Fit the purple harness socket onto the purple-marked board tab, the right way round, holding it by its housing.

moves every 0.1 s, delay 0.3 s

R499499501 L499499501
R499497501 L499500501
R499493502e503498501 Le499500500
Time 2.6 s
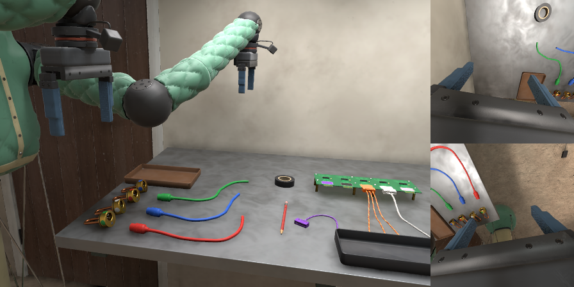C516 R444531387500600500466500406110e364504294 L527532538500600500466500406110e457528449

R500488502e503492501 Le498498500
R500484502e503488501 Le497495499
R499482502e502487501 Le497495499
R499481501e502486501 Le497494499
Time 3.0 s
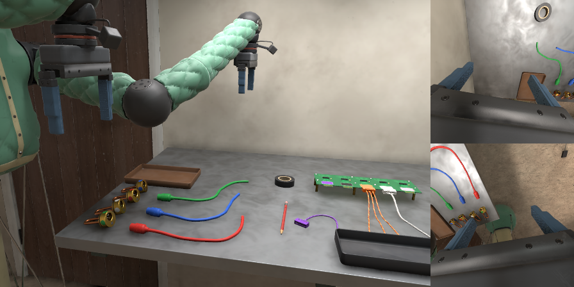C516 R444529387500600500466500406110e364502294 L527532538500600500466500406110e456527449

R499482501e502487501 Le497495500
R499485501e503490501 Le498495500
R499490502e503495501 L500499502e499497500
Re503500501
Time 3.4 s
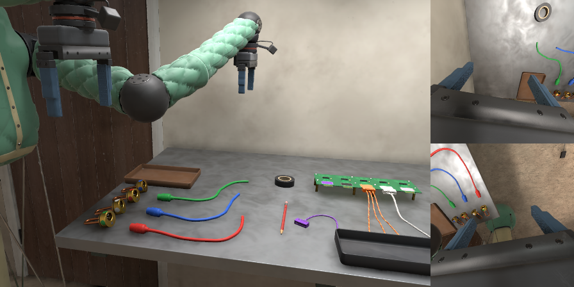C516 R444522387500600500466500406110e364495294 L527532538500600500466500406110e455524448

hold
L499499502
hold
hold
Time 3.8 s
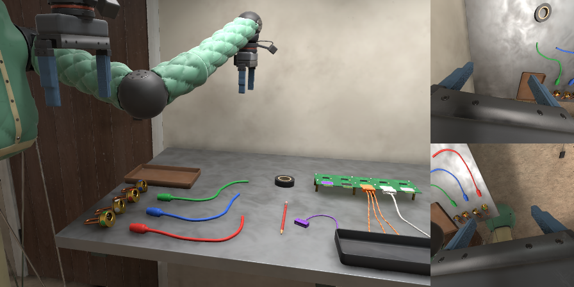C516 R444520387500600500466500406110e364492294 L528532538500600500466500406110e454522448

L507504499500498500495
L516510495500496500490
L524516492500494500500
L529518491500492500495
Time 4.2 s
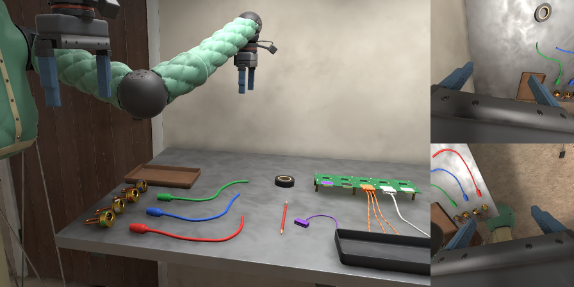C516 R444520387500600500466500406110e364493294 L529532538500600500467500406109e454523448

L529519491499491499500
L525517492499492499495
L520515494500494499500
L516512495500496500500
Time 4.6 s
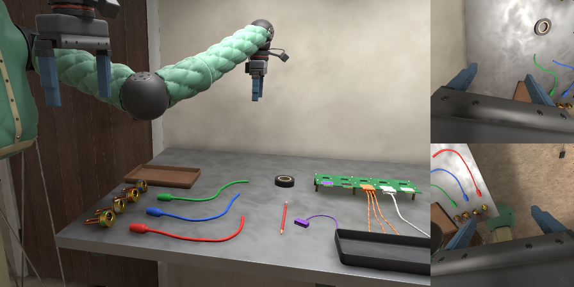C516 R444520387500600500466500406110e364493294 L540540534500600500477500403095e456524450

L509506498
hold
hold
hold
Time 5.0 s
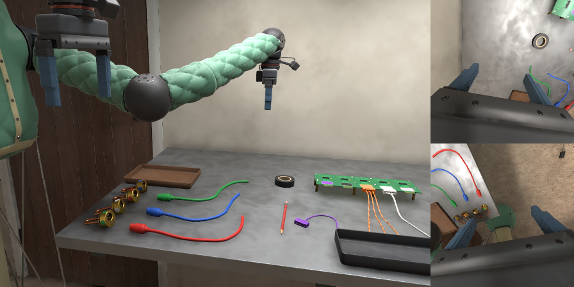C516 R444520387500600500466500406110e364492294 L547545531499600500483500401090e457525452

hold
hold
L499499502
L499498503
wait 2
